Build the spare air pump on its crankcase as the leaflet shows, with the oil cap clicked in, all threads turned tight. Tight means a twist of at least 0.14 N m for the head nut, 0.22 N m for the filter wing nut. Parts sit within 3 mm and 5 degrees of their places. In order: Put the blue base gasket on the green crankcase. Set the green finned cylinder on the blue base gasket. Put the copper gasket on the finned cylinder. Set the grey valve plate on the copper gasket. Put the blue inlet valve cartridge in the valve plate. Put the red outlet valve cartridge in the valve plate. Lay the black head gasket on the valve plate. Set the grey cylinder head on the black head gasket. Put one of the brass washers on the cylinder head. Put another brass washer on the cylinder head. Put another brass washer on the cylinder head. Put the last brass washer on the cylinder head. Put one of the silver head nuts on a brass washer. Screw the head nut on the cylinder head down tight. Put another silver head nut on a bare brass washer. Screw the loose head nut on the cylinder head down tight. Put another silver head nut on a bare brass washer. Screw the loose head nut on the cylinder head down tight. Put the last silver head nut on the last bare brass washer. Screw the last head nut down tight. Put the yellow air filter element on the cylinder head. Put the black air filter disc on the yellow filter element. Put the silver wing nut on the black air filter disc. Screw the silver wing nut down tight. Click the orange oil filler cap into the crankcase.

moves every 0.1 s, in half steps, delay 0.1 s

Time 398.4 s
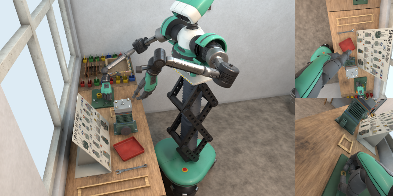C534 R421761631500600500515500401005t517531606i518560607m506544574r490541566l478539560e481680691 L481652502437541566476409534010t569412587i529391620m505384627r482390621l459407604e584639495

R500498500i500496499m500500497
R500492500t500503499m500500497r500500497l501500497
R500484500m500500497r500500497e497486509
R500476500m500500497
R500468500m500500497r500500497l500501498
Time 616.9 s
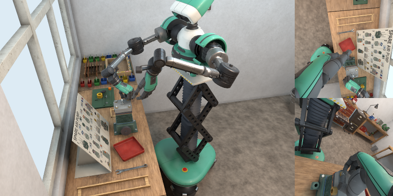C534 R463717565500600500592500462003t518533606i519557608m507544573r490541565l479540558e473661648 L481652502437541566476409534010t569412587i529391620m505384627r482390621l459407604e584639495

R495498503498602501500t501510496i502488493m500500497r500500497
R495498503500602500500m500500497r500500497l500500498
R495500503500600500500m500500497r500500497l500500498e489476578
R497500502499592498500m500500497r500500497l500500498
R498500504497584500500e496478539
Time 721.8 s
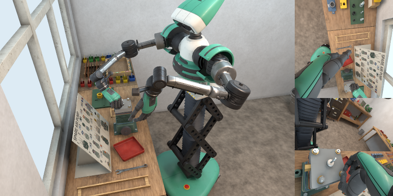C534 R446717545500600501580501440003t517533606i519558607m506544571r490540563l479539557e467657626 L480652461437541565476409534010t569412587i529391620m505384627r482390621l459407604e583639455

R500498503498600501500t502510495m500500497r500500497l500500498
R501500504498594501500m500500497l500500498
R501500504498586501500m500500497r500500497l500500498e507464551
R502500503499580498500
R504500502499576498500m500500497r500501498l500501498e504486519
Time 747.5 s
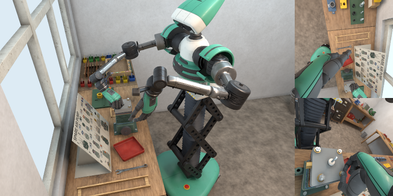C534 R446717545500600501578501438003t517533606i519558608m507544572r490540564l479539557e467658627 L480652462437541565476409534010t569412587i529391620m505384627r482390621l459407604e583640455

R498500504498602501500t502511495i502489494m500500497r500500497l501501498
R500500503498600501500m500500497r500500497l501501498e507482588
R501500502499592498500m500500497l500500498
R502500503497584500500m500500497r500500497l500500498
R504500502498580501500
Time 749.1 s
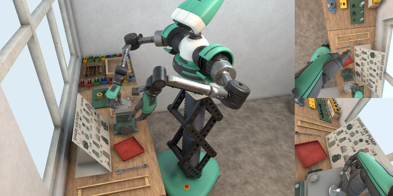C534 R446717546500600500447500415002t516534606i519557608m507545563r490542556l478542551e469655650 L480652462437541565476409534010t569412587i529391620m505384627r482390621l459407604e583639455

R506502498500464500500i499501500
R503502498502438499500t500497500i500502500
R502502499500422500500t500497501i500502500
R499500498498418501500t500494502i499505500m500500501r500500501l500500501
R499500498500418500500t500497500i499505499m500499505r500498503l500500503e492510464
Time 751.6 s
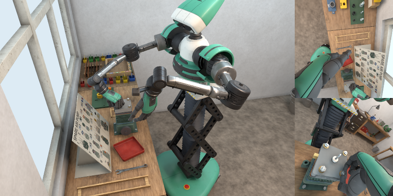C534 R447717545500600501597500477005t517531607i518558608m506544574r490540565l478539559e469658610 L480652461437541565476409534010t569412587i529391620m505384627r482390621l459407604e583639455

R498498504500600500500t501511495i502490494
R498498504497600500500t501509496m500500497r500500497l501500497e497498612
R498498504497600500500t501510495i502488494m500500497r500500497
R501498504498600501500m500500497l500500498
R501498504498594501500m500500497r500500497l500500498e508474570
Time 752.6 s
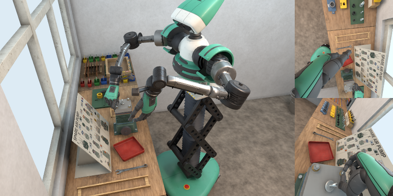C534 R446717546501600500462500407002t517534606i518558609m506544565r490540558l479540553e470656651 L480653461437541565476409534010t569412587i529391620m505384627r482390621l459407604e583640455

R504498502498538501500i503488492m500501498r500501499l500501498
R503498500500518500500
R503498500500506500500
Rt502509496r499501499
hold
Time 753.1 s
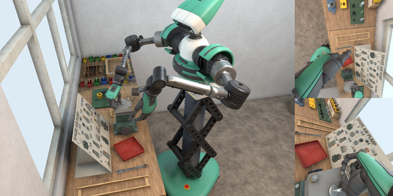C534 R446717546500600499446500416001t517534606i525556608m506545563r490541557l478541551e470659651 L480652462437541565476409534010t569412587i529391620m505384627r482390621l459407604e583639455

Rt502507497
R504500499501496502500t501503498i498495497r501500500
R504500499501488502500t500499500i500501500
R504500499502462499500
R502502499502434499500t500497500i501502500e496486498
R499502498500420500500t500497500i501503500
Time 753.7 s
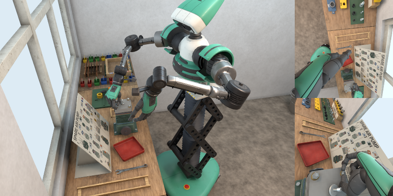C534 R446717546501600501463501407003t516533606i525557608m506545563r491542556l478541551e470657651 L480652462437541565476409534010t569412587i529391620m505384627r482390621l459407604e583639455

R499500498498416501500t500495500i499507500m500499503r499499502l500499501
R499498498500414500500t501498500i497506500m500499507r499499504l500498505
R500500497500408500500i496504500m500498507l500499504
R502500496499396498500i496501500m500500506r500499506l500499503
R502500496499386498500i496500499m500500505l501500502
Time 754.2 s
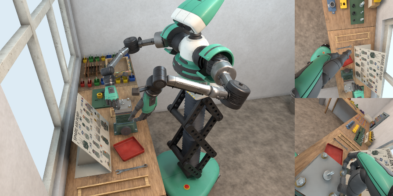C534 R446717546500600501533501405009t517529606i522564608m506543569r490541560l478540555e468660643 L480652462437541565476409534010t569412587i529391620m505384627r482390621l459407604e583639455

R503500498500382500500r500500504e498494377
R503500498500382500500i498500500r500500502l501500502
R502498499500382500500m500500501r500500502l500500502e519472363
R503500500501404502500
R500496500501450502500l500500502
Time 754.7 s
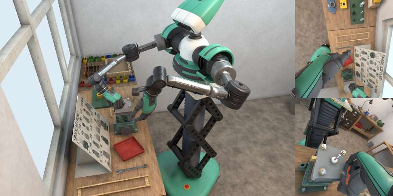C534 R447717545501600499600499492009t517530606i518564608m506543574r490540565l479540558e470658606 L480652461437541565476409534010t569412587i529391620m505384627r482390621l459407604e583640455

hold
hold
R500500503
R500500500501500502500
Rt500505500i500495500
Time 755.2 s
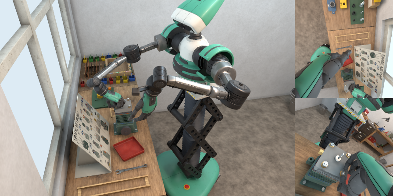C534 R447717545501600500600499505009t517530606i518564608m506543574r490540566l479539559e471657604 L480652462437541565476409534010t569412587i529391620m505384627r482390621l459407604e583639455

R500500500501502502500
R500500500500504500500i500495500
R500500503500508500500t500499500i501495500
R501500502500518500500t501497500i501495500
R500500500500534500500t501501499i501497498
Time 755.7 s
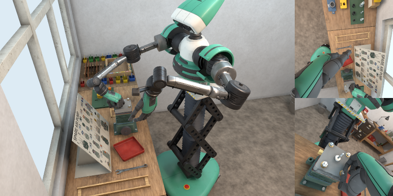C534 R447717545500600500600500500003t517533606i518559609m506543574r490540566l479539559e470658606 L480652462437541565476409534010t569412587i529391620m505384627r482390621l459407604e583640455

R498500501500550500500t501510495i501491494m500500498r500501498l500500498
R497500502500564500500t502517491i503485489m500500497r500500497e484506575
R497498502500570500500t502518490i504483489m500500497l501500497
R498498504500572500500t502520489i504481488m500500497r500500497
R498498504497572500500m500500497r500500497l501501498
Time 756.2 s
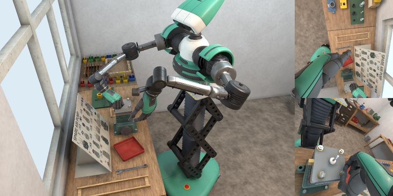C534 R446717545500600501590501456002t518533606i518558608m506543571r490540563l479540557e468659620 L480652461437541565476409534010t569412587i529391620m505384627r482390621l459407604e583640455

R501498504497572500500i504481487m500500497r500500497l500500498e498496582
R501500504500572500500m500500497r500500497l500500498
R501500504500572500500
R502500503500572500500m500500497r500501497l500501498
R503500505500572500500
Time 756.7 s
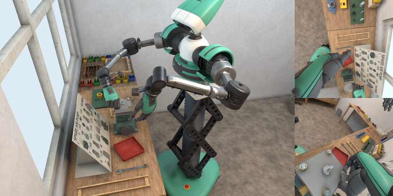C534 R446717545500600500538500407001t519534607i519558609m506543567r490540559l479540554e468658643 L480652461437541565476409534010t569412587i529391620m505384627r482390621l459407604e583640455

R503500505500572500500
R505500504500572500500m500501498r499501499l500501498
R505500504500572500500e502476520
R505500504500570500500
R507498503500562500500m500501499r500501499
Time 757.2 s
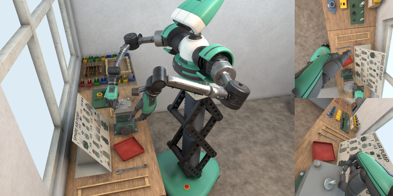C534 R445717546500600500479500402001t519535607i519558609m506544564r490541557l478541551e469654650 L480652462437541565476409534010t569412587i529391620m505384627r482390621l459407604e583640455

R506498501498544501500
R504498499498526501500
hold
hold
hold
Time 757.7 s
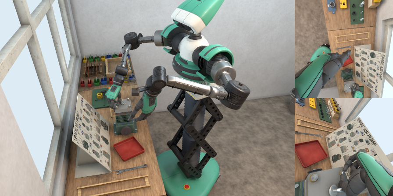C534 R446717546500600499447499415002t519535607i519558609m506545563r490542556l478542551e469654650 L480652462437541565476409534010t569412587i529391620m505384627r482390621l459407604e583640455

R504498499500496500500t500511494i502488493
R504498499500488500500t500501500i500499500e499490498
R506500498502462499500t500499500i500501500
R503500498503436500500t500498500i500502500
R500502497500424500500t500497500i500502499
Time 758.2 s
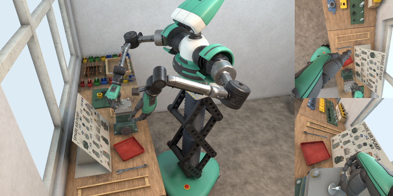C534 R446717546500600501470501405003t518534607i518560609m506545563r490542556l478542551e469652650 L480652462437541565476409534010t569412587i529391620m505384627r482390621l459407604e583639455

R499500498500422500500t500496501i500502499
R500500500500420500500t500494501i500506499m500499504r500499502l500499501e493512469
R500498497500416500500t500496499i500504499m500499506r500498506l501498505
R502500496499402498500t500500499m500500506l500499504
R503500498499390498500t499502499m500500506l500499503e491516404
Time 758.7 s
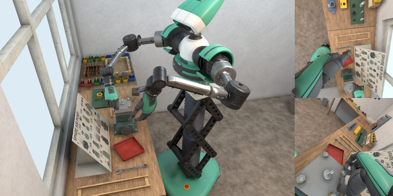C534 R446717545500600501537501407011t518528607i518565608m506544567r490540560l479540554e468655643 L480652462437541565476409534010t569412587i529391620m505384627r482390621l459407604e583640455

R503500498499384498500m500500505r500500502l500500502
R502498496500382500500m500499504r500500502
R503502498500382500500r500500502l501500502
R503500500501394502500m500500501r500500502e528486379
R503498500501436502500m500500501r500500502l500500502
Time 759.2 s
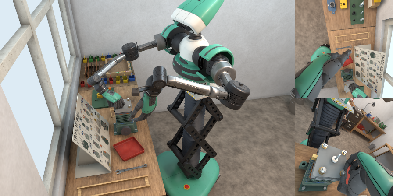C534 R447718545501600499599499486009t517530606i518565608m506543573r490540564l479540557e468658613 L480652461437541565476409534010t569412587i529391620m505384627r482390621l459407604e583640455

Rr500500502
hold
R498500504l501500501
Rt500503500i500497500l501499501
Rt500505500i500495500
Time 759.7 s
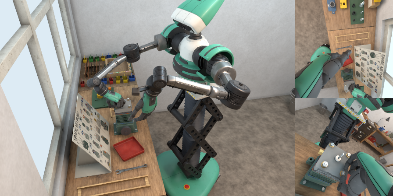C534 R447717545500600500600500504008t517531606i518564608m506544574r490540566l479539559e471656604 L480652462437541565476409534010t569412587i529391620m505384627r482390621l459407604e583640455

R500500500501502502500t500504500i500495500
R500500500500506500500i500495500
R500500500500514500500t500497500i500495500
R501500502500530500500i500497500
R500500503500546500500t501506497i501493496m500500499r500500499l500500499
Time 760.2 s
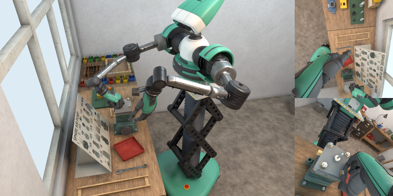C534 R447717545500600500600500493004t517532606i518558608m507544574r490540566l479539560e470657608 L480652462437541565476409534010t569412587i529391620m505384627r482390621l459407604e583640455

R498498501500560500500t502515493i503488492m500500497r500500497l500500497
R496498501500568500500t503519490i504483488l501500497e486500578
R497498502500570500500t502518489m500500497r500500497
R500498503500572500500t502520488i501481487m500500497r500500497l501501497
R501498504497572500500m500500497
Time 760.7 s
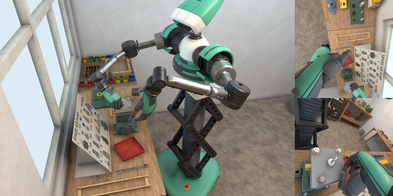C534 R446717545500600501578501437001t518534606i519557608m507544570r490540562l479539556e467657627 L480652461437541565476409534010t569412587i529391620m505384627r482390621l459407604e583639455

R500498503497572500500m500500497r500500497e502490579
R500498503500572500500m500500497r500500497l500500498
R502498503500572500500
R502498503500572500500m500500497r500501497l500500498
R502500503500572500500
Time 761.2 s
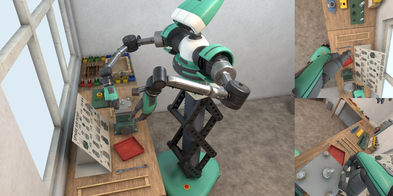C534 R446717545500600500529500404001t518535607i519558609m507544566r490540559l479540553e467655642 L480652461437541565476409534010t569412587i529391620m505384627r482390621l459407604e583639455

R502500503500572500500e504464534
R502498503500572500500m500501498r499501499l500501499
R504500502500572500500
R504498502500566500500
R504498502498550501500r500502499l500501499
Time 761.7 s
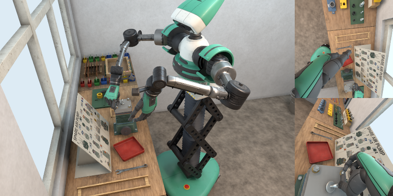C534 R446717546501600500459500409002t518535607i519558609m507545563r490541557l478541551e468648649 L480652462437541565476409534010t569412587i529391620m505384627r482390621l459407604e583640455

R503498500500532503500
R503498500501514502500
hold
R503498500500500500500
hold
Rt502513492i503485490
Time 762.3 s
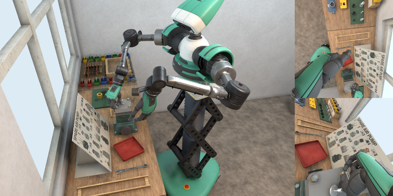C534 R446717546500600499447500415002t518535607i519558609m507545563r490543556l478542550e468649649 L480652462437541565476409534010t569412587i529391620m505384627r482390621l459407604e583640455

R503498500501496502500t501504498i501495498
R504498499501486502500t500499500i500501500e499488498
R504500499502462499500t500498500
R502500499502438499500t500497500i500502499
R499500498500428500500t500497500i500502499
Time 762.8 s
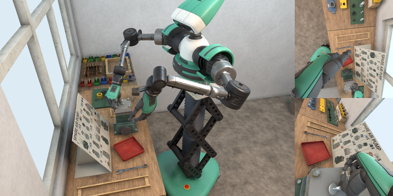C534 R446717546501600500470501405004t518533606i518560609m507545563r490543556l478542550e468647649 L480652462437541565476409534010t569412587i529391620m505384627r482390621l459407604e583639455

R499500498498426501500t500495500i499506499m500499502r500499502l500499501
R500500497500424500500t500498500m500499506r500498504l501498505e498542477
R500500497500420500500i500503500m500498507r500499503l500499504
R502500499500406500500m500499507r500499506l501498504
R502500499500392500500i500499500m500500505l500499504
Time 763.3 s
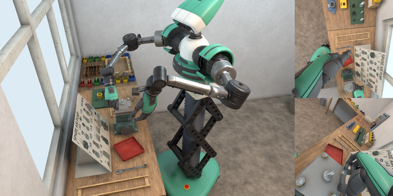C534 R446717545500600501533501406009t518530606i518565608m507543569r490541559l478540554e468654644 L480652462437541565476409534010t569412587i529391620m505384627r482390621l459407604e583639455

R502500496499386498500m500501504r500499505l501499504
R502500496500384500500r500499503l500501503e504500373
R503500498500382500500r500500502l501500502
R503498500501388502500l500500501
R503498500501426502500r500500501
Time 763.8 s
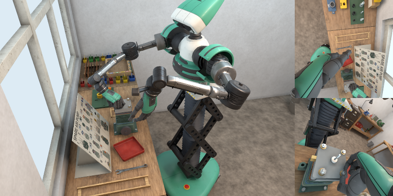C534 R447717545501600499600499492009t518530606i518565608m507544574r490540566l479539559e470657608 L480652461437541565476409534010t569412587i529391620m505384627r482390621l459407604e583639455

hold
R498498504502494503500
hold
Rt500502500i500497500
Rt500505500i501495500
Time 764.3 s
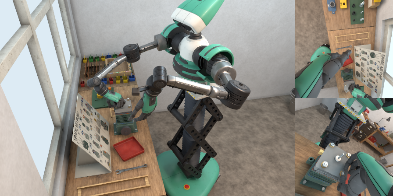C534 R447717545500600500600500505008t518530606i518564608m507544574r490540566l478539559e471656604 L480652462437541565476409534010t569412587i529391620m505384627r482390621l459407604e583639455

R500500500500502500500i501495500
R500500500500506500500i501494500
R500500500500512500500t499497500i500495500
R500500500500526500500t500497500i500499500e491498526
R498500501500544500500t501505497i501494496m500500499r500500499l501500499
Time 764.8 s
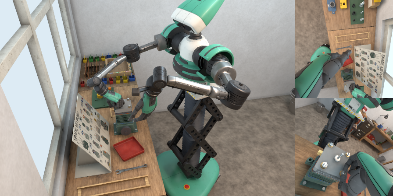C534 R447717545500600500600500494004t517532607i518558609m507544574r490540566l478539559e470656607 L480652462437541565476409534010t569412587i529391620m505384627r482390621l459407604e583639455

R498500501500558500500t502514493i503488491m500500497r500500497l501500497
R498500501500566500500t502519489i504482487
R498500501500570500500m500500497r500500497e488498584
R498500501500572500500t502519489i504481487m500500497r500500497l501501497
R500498503500572500500m500500497
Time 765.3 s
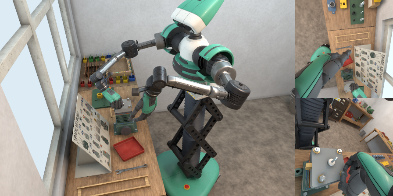C534 R446717545500600501579501439002t517534606i518558608m507544570r490540562l479539556e466657626 L480652462437541565476409534010t569412587i529391620m505384627r482390621l459407604e583640455

R500500503500572500500t503519489m500500497r500500497
R500500503497572500500i504480486m500500497r500500497l500500498
R500500503498572501500e506482564
R500500503500572500500t506519488m500500497r500501498l500500498
R501502504500572500500
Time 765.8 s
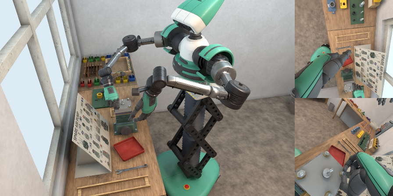C534 R446717545500600500525500403001t514534607i519556608m507544566r491540558l479540553e468654644 L480652461437541565476409534010t569412587i529391620m505384627r482390621l459407604e583639455

R503502505500572500500
R503502505500572500500t507520487i504482487m500501498r499501499l500501499e503466525
R506502505501572502500
R506502505501568502500
R505502504500554500500t510519487r500501499l500501499
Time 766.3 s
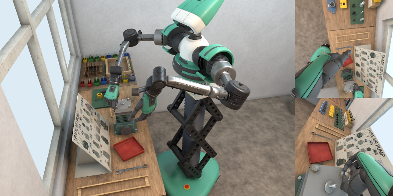C534 R445717546500600500467500406001t512535607i519557608m507545563r490541557l479541551e468648649 L479652461437541565476409534010t569412587i529391620m505384627r482390621l459407604e583640455

R507500503500536500500
R508500501501518502500
hold
Ri504483488r500501499
hold
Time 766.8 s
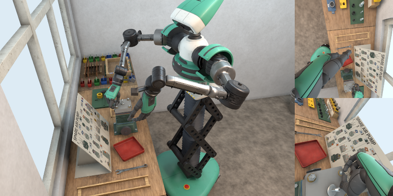C534 R444717547500600499446500416000t515536606i519556608m507545563r490543556l478542551e468648649 L479652462437541565476409534010t569412587i529391620m505384627r482390621l459407604e583639455

Rt506514491i503486491
Rt502506497i501494497
Rt500499500i500501500r500499501
Rt500498500
Rt501497500i500502500
Rt501497499i500501499
Rt501495500i499505499m500500501r500500501l500500501
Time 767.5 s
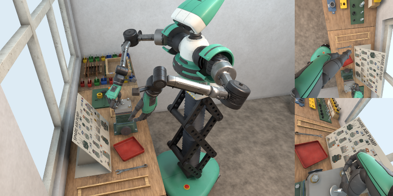C534 R446717546500600499446500416004t514533606i518559608m507545563r490542556l478542551e468648649 L480652461437541565476409534010t569412587i529391620m505384627r482390621l459407604e583639455

Rt502495500i499508499m500499505r500499502l501497503
Rt502497501i499506500m500498507r500499506l500499504
Rm500498508r500499505l501498504
Rt501500500m499500506l500500505
R500500500500496500500t501500500i500499500m499501504r500500502
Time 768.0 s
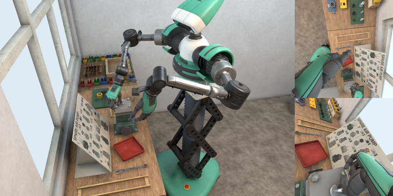C534 R446717546500600500447500415010t516529606i517566608m507542571r490540562l479539555e468648649 L480652462437541565476409534010t569412587i529391620m505384627r482390621l459407604e583639455

R502500499500490500500r500500502
R503500500502468499500m500500502r500500502l500500502e499484498
R500500500502444499500r500500502
R499498498500430500500r500500502
R499500498498428501500
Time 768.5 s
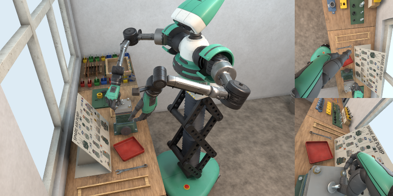C534 R446717546500600501480501402011t517529606i517565608m506543574r490540565l478539559e468646648 L480652462437541565476409534010t569412587i529391620m505384627r482390621l459407604e583639455

R499500498497430500500
R502498499499450498500
hold
hold
hold
